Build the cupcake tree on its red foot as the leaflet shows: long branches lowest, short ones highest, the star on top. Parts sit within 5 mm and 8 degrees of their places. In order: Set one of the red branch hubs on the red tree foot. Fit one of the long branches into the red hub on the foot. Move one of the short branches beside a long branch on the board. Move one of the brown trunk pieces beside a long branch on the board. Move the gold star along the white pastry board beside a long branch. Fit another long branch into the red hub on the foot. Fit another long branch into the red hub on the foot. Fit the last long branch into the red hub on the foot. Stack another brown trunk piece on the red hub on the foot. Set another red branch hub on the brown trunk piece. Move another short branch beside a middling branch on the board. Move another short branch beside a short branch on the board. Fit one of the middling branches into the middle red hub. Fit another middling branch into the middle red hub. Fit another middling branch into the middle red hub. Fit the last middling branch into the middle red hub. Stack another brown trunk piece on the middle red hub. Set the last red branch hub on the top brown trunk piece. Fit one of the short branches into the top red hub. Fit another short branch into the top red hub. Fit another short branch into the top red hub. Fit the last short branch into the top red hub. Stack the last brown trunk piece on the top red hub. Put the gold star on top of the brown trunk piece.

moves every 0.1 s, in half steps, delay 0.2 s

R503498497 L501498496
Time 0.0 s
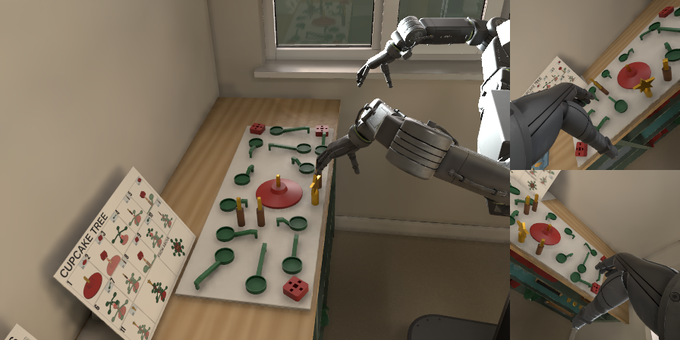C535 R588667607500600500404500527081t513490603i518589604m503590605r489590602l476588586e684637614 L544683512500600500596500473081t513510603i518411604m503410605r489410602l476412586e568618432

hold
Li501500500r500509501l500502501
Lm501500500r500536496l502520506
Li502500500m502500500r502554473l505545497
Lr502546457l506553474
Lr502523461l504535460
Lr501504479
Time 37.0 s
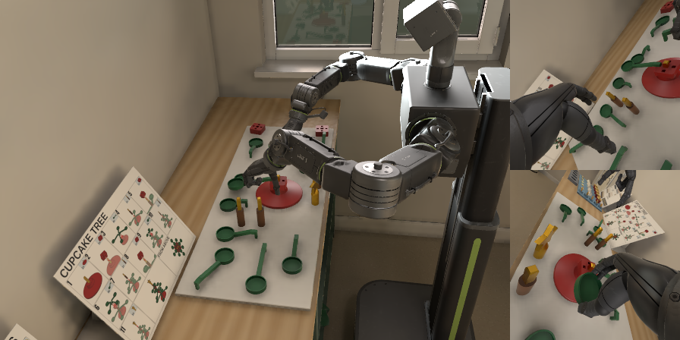C535 R516714584498600500435499424051t513507605i520570605m505570605r492533549l482534544e579670655 L492693509501600500585500447077t513505604i520416605m505416605r491466556l482467550e550640432

R503524679
R503524679r500501499
R502522676e549488516
R501528673e537494510
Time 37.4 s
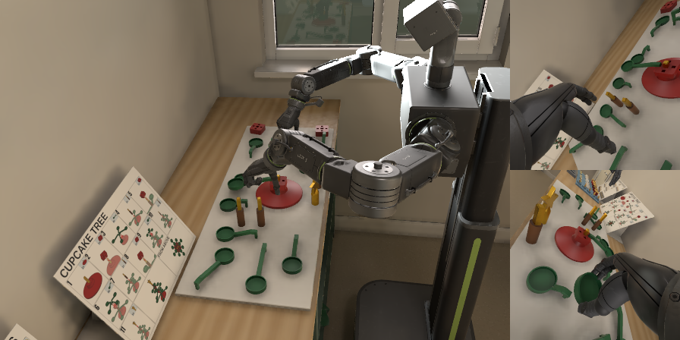C535 R516718614497600499435498424051t513507605i520570605m505570605r492534548l482535543e596669664 L492693509500600500585500447077t513505604i520416605m505416605r491466556l482467550e550640432

R501536667
R503550646
R504562615
R503568578504502501500
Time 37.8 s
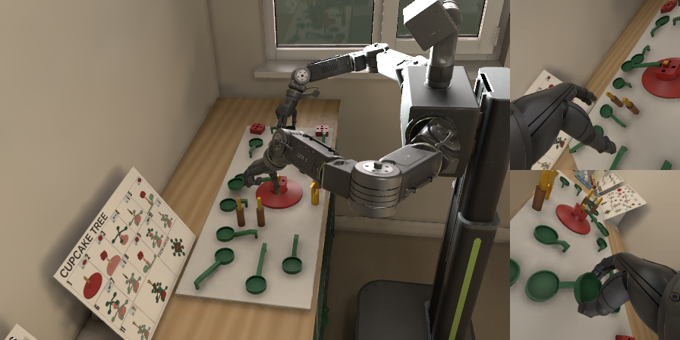C535 R516724645497600499435497424051t513507605i520570605m505570605r492535547l482535543e604669666 L492693509500600500585500447077t513505604i520416605m505416605r491466556l482467550e549639432

R503562544
R502546518
R502526505502500501500
hold
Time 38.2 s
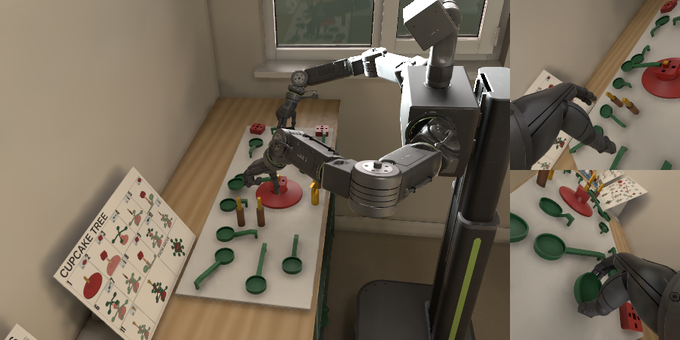C535 R516734656497600500434498425051t513507605i520570605m505570605r492535547l482535543e602673665 L492693510500600500585500447077t513505604i520416605m505416605r491466556l482467550e549639432

hold
hold
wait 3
R500498496
hold
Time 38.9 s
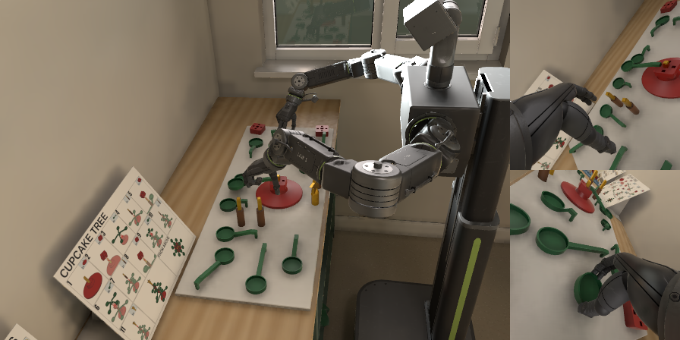C535 R516736656497600500434498425051t513507605i520570605m505570605r492535547l482535543e602674665 L492693510500600500585500447077t513505604i520416605m505416605r491466556l482467550e549639432

hold
Rt500515499i500493500r500501499l500501500
hold
hold
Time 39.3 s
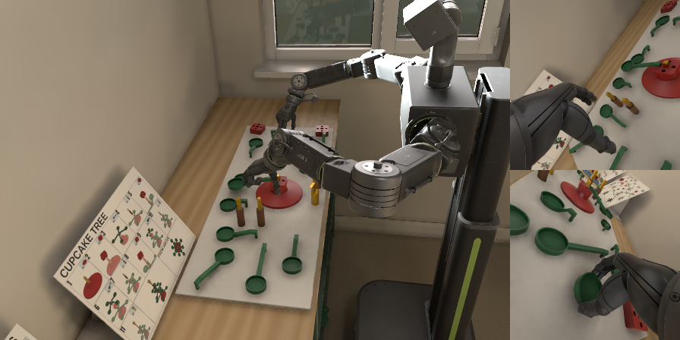C535 R516736656497600500434498425051t513507605i520570605m505570605r492535547l482535543e602674665 L492693510500600500585500447077t513505604i520416605m505416605r491466556l482467550e549639432

R506502496510498508500
R507508494518496515500
R507512494517496517500
R506512496
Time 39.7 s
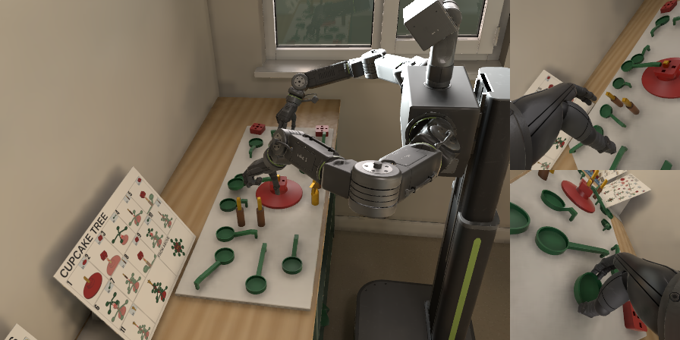C535 R516737656493600505435499424051t513507605i520570605m505571605r492536547l482536543e603674665 L492693510501600500585499447077t513505604i520416605m505416605r491466556l482467550e549639432

R503512497506498507500
R501508498
R501504498502500501500
hold
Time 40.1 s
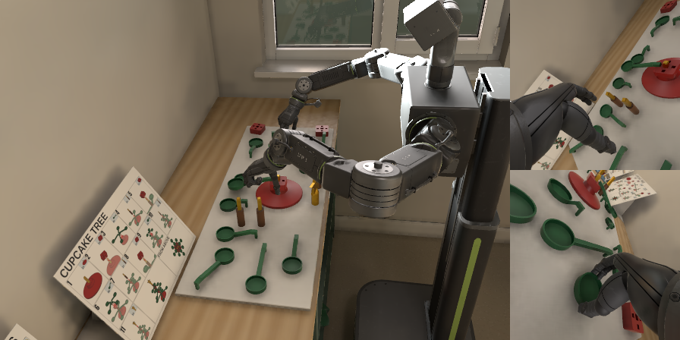C535 R516739655488599509436500423051t513507605i520570605m505571605r492536547l482536543e605674665 L492693509500600500585500447077t513505604i520416605m505416605r491466556l482467550e549639432

R503500499
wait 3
R503498499t501511499i499495500m500494499 L498510510499508502500t500497500i500503500m500503500
Rt500504500i500498500m500498500 L496522522499518502500t500495500i500505500m500505500
Rt500499500i500501500m500501500 L492538538500536500500t500495500m500505500
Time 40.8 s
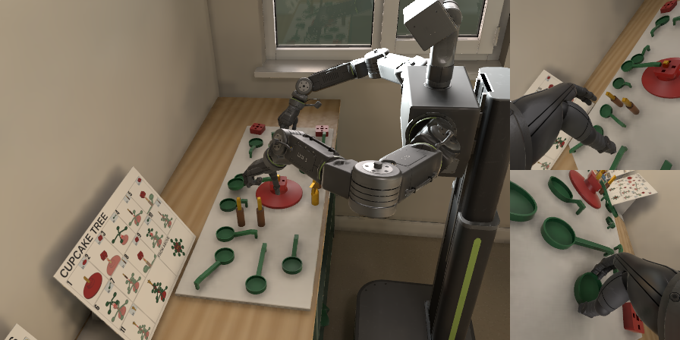C535 R516739655488599510436500423051t512507605i520570605m505571605r492536547l482536543e605674665 L492693509500600500585500447077t513505604i520416605m505416605r491466556l482467550e549639432

R500498500t500499500i500501500 L491548548500552500500t500495500i500504500m500505500
Rt500498500i500502500m500502500 L487554553502566501500t500495500i500504500m500505500
Rt500498500i500503500m500503500 L486554555501570503500i500501500m500502500
R503496499t500494500i500507500m500506500r500499501l500499501 L487552551503564503500t500491500i500504500m500504500r500500498l500500499
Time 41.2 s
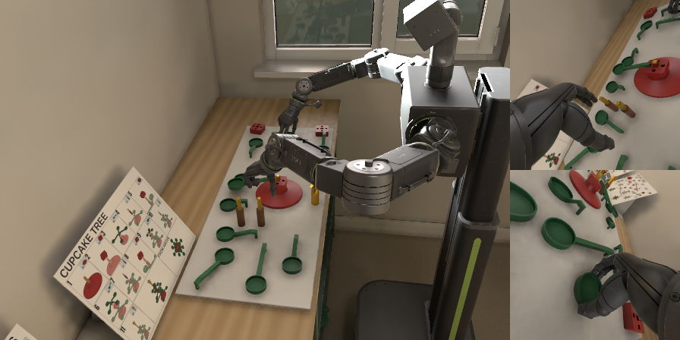C535 R516739655488599510436500423054t513505605i520572605m505572605r492536547l482536543e605674665 L491698515501600499574499433066t513500605i520421605m505421605r491466556l482467550e545640435

R503492499t500492500i500509500m500509500l500500502 L489546545503554503500t500499500i500501500m500501500r501500500l500500501
R505476498t500494500m500507500r500500504l500499503 L492536538502540501500t500494500i500504500m500504500r500500499l500500499
R508456497500502500500r500499504l501498505 L496528528502528501500t500503500i500501500m501500500r500500501l500500501
R508424497497514497500r500499506l500499503 L498516516
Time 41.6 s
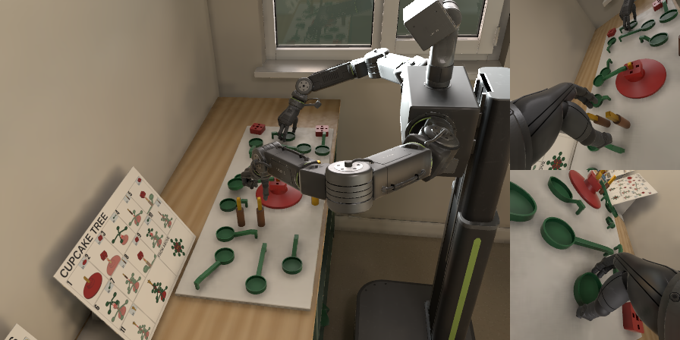C535 R516738655488599510436500423069t513498605i521580606m506579605r492535548l481535544e606673666 L488708524500600500542500409056t513493605i520425605m505426605r492466555l482467550e537646444

R508398501495528496500l500500502 L502508507i500499500m500499500
R507380503492546493500i499500500r500499504l500500501
R507372505488560491500l501499502
R506372507486566491500l501499502
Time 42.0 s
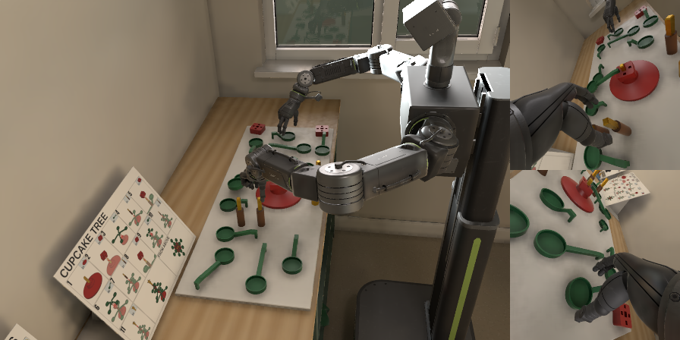C535 R517728655490599509431500428072t512497605i521581605m506581605r492534553l482534548e609670667 L487710527500600500534500406057t513495605i520426605m506426605r492466556l482467550e535648446

R506378507486564492500e517460506
R504390506489556494500
R505406504491544496500
R505426504493532497500
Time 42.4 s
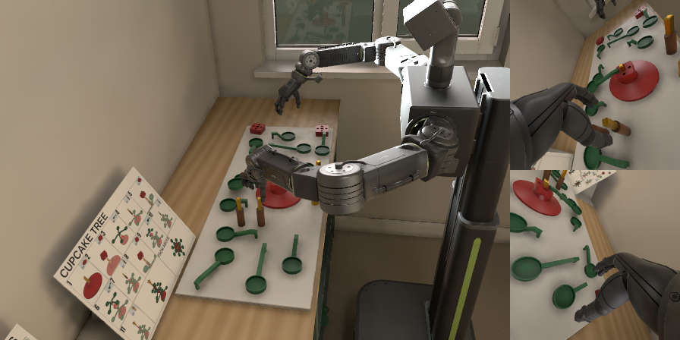C535 R518708656497600505410500456072t512497605i520581605m506581605r492533555l482533550e614663668 L487711527499600500534501406057t513495605i520426605m505426605r492466556l482467550e535648446

R504444501494520498500
R502466501
R503482499
R503492499500502500500
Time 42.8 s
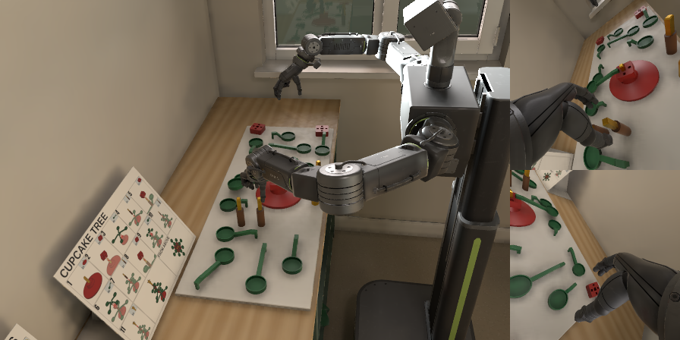C535 R519693657500600500403500477072t512497605i520581605m506581605r492533555l482533550e615659669 L487711527499600500534501406057t513495605i520426605m505426605r492466556l482467550e535648446

hold
hold
hold
L501508498t500495500i500504500m500505500e495500507
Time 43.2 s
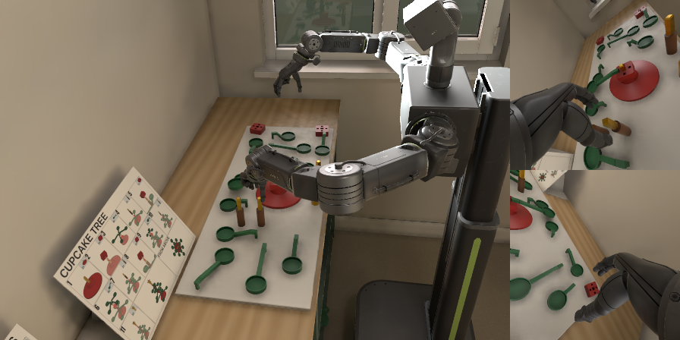C535 R519692657500600500402500478072t512497605i520581605m506581605r492533555l482533550e615659669 L487711527499600500534501406057t513495605i520426605m505426605r492466556l482467550e535648446

L501520498e495502507
L501536498i500504500m500505500
L503550499t500496500i500505500m500505500
L503558499t500496500i500505500m500505500
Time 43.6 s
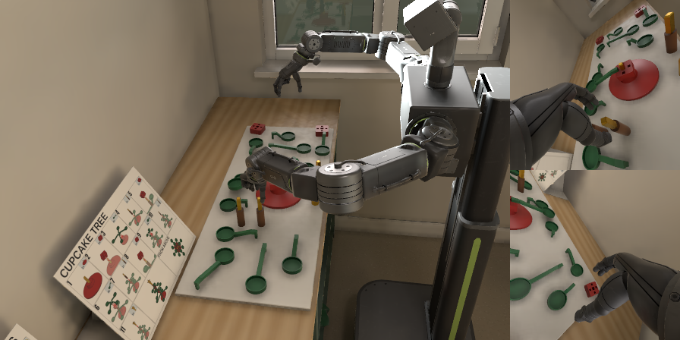C535 R519692657500600500402500478072t512497605i520581605m506581605r492533555l482533550e615659669 L487713527499600501534501406050t513492605i520429605m505430605r492466556l482467550e535648446

L503562499t500496500i500505500m500505500
L501558498t500496500i500505500m500505500
L503550499t500496500i500505500m500505500
L503536499500500500500t500496500i500505500m500505500
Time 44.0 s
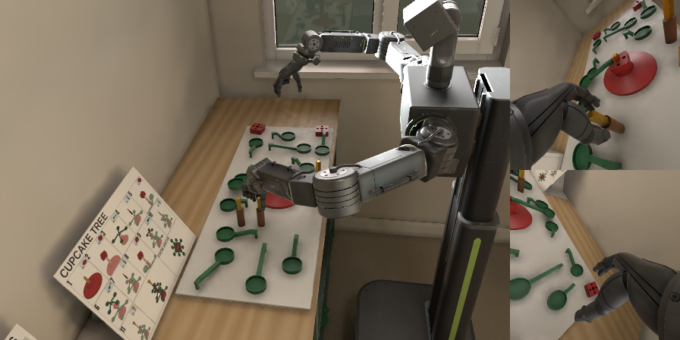C535 R519692657500600500402500478072t512497605i520581605m506581605r492533555l482533550e615659669 L487722527500600500534500406040t513488605i520434605m505435605r492466556l482467550e534652447

L503526499t500496500i500506500m500505500
Lt500496500i500506500m500505500
Lt500495500i500506500m500505500
Lt500495500i500506500m500505500
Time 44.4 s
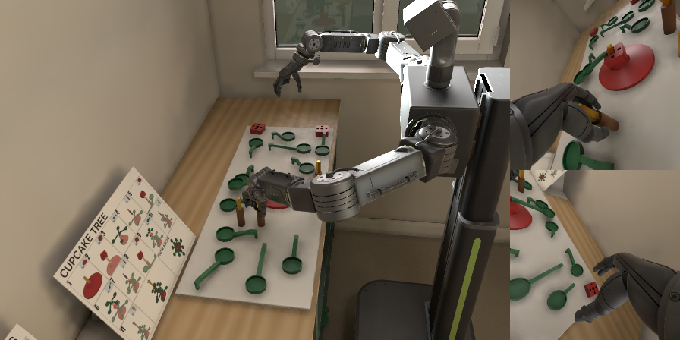C535 R519692657500600500402500478072t512497605i520581605m506581605r492533555l482533550e615659669 L487729527500600500534500406030t513483605i520441606m505441605r492466556l482467550e533656448

Lt500495500i500506500m500505500
Lt500495500i500506500m500505500
Lt500498499i500502499m500501499
Lt500492498i499503498m500503498r500500499l500500499
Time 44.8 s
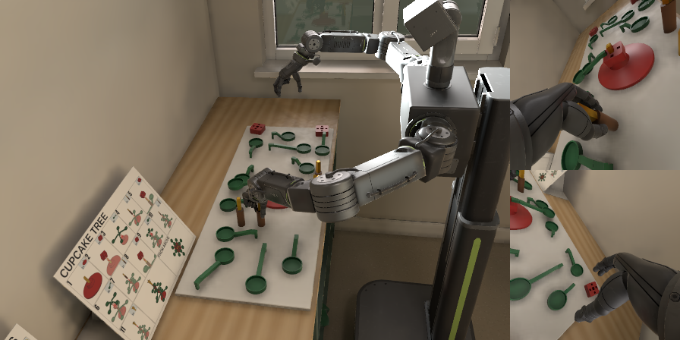C535 R519692657500600500402500478072t512497605i520581605m506581605r492533555l482533550e615659669 L487729527500600500534500406020t513479605i520447606m505447606r492466556l482467550e533656449

Lt501486496i499505498m500505497r500500497l501500498
Lt501483495i499507498m500507497
Lt501485496l501500498
L501486498t501485496i499508498r500500498l501500498e499490502
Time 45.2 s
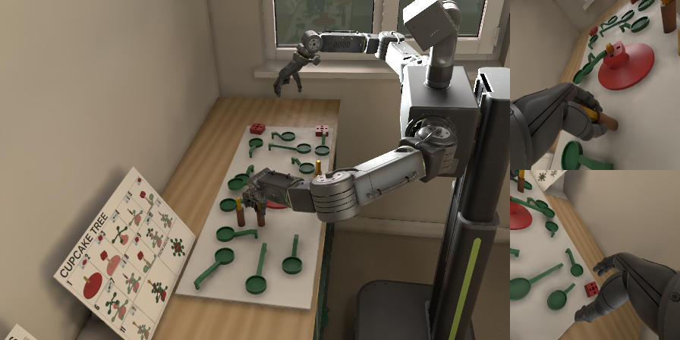C535 R519692657500600500402500478072t512497605i520581605m506581605r492533555l482533550e615659669 L487729527500600500534500406018t513478604i520448605m505447605r492466554l482467549e533656449

L501466498m499508497r500500498e503480497
L499436491r500500498l500500498e508468490
L495410479
L483406453r500500498l500500498
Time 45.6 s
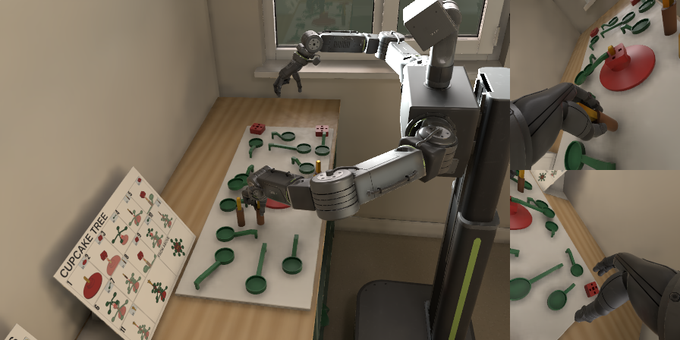C535 R519692657500600500402500478072t512497605i520581605m506581605r492533555l482533550e615659669 L487725527500600500534500406017t513477604i521448605m505447605r492466551l483467547e533653448

L469426418
L455462387500502500500
L445500364t502485496r500499498l500499498e530526460
L438528353e521530472
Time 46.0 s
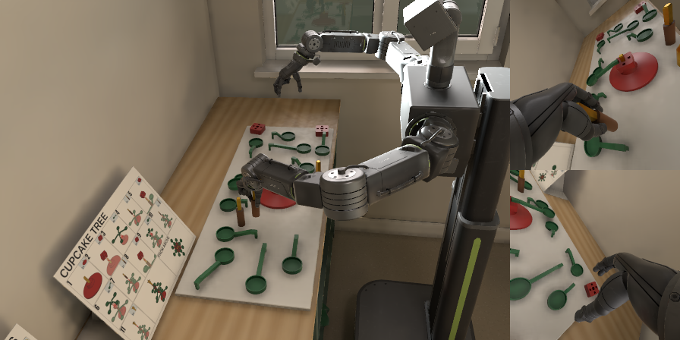C535 R519692657500600500402500478072t512497605i520581605m506581605r492533555l482533550e615659669 L482712516499600500534500406017t513477604i521448605m505448605r492467550l482467545e538651441

L438540348
L439546349
L442546354
L446544364m500507498r500499499l500499500
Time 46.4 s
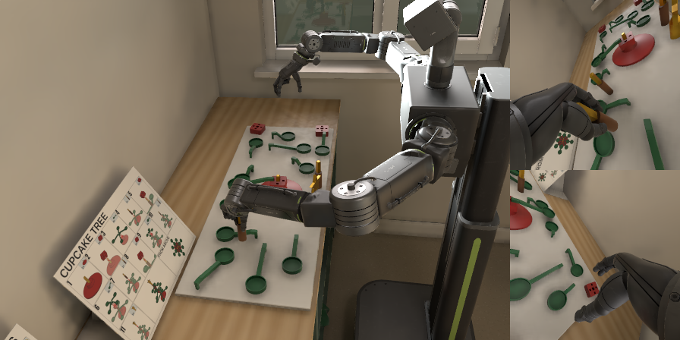C535 R519692657500600500402500478072t512497605i520581605m506581605r492533555l482533550e615659669 L473716495500600501533501406017t513477604i521448606m505448605r492466548l482466543e541655437

L454538384
L464530407
L472522432
L483514455
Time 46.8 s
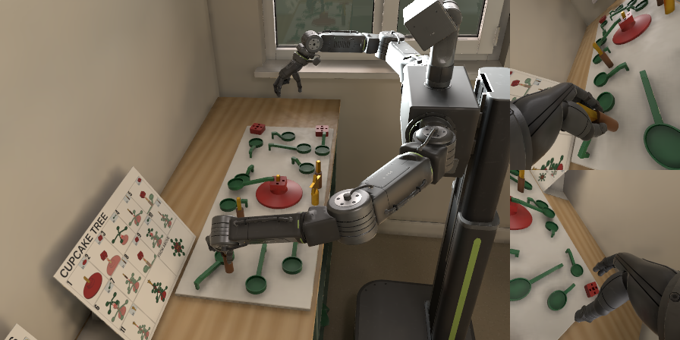C535 R519692657500600500402500478072t512497605i520581605m506581605r492533555l482533550e615659669 L463724471500600501533501406017t513477604i521448606m505448606r492465547l482465543e540663439

hold
hold
hold
hold
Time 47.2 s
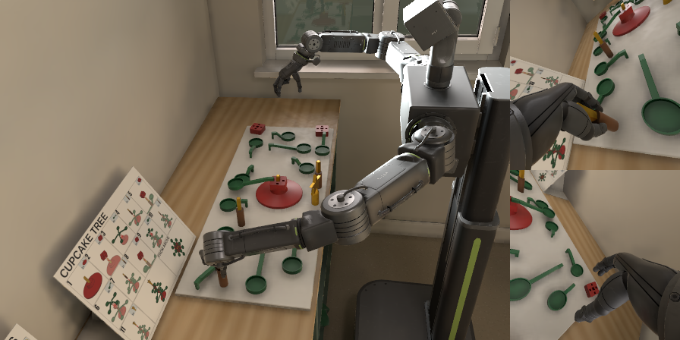C535 R519692657500600500402500478072t512497605i520581605m506581605r492533555l482533550e615659669 L461726466500600501533501406017t513477604i521448606m505448606r492465547l482465543e538665441

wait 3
L502498501
hold
hold
L504502501501498503500t501485496i498508497m500507497r499499500e498496499
L504508501503496503500
L504512500503494503500
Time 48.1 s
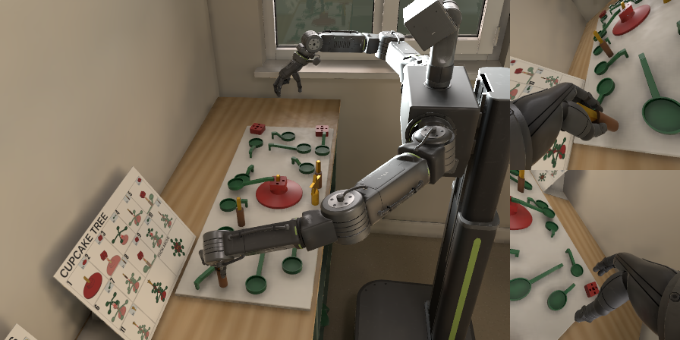C535 R519692657500600500402500478072t512497605i520581605m506581605r492533555l482533550e615659669 L461726466499600500533500406017t513477604i521448606m505448606r492465547l482465543e538665442

L504514500
L503512499
L503508499
hold
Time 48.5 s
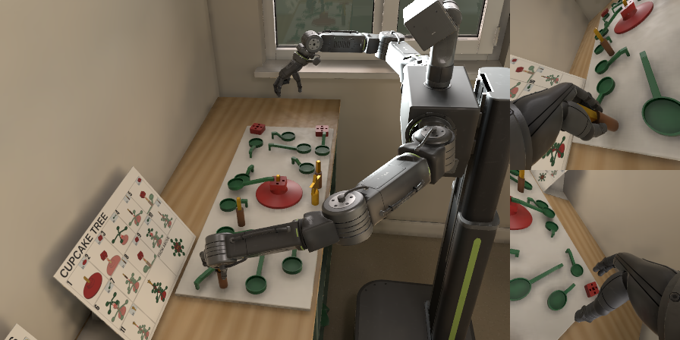C535 R519692657500600500402500478072t512497605i520581605m506581605r492533555l482533550e615659669 L461728466498600502535502406017t513478604i520448605m505448605r491464547l482465543e539665441

hold
hold
L502498501t501488497i499506498m500505498
Lt500496499i500502499m500502499
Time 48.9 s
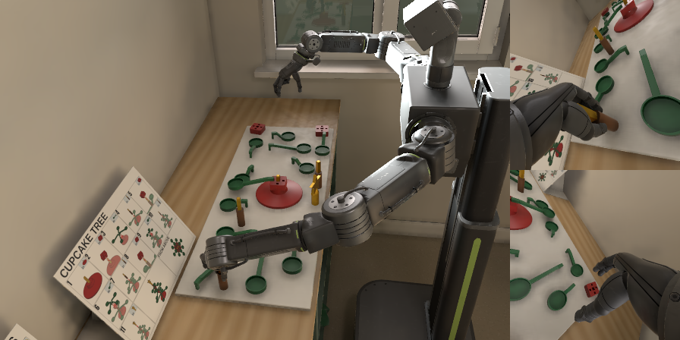C535 R519692657500600500402500478072t512497605i520581605m506581605r492533555l482533550e615659669 L461729466498600502536502407017t513478604i520448605m505448605r491464547l482465543e539666441

L502496501t500501500i500499500m500499500
Lt500501500i500499500m500499500
Lt500502500i500498500m500498500
Lt500502500i500498500m500498500
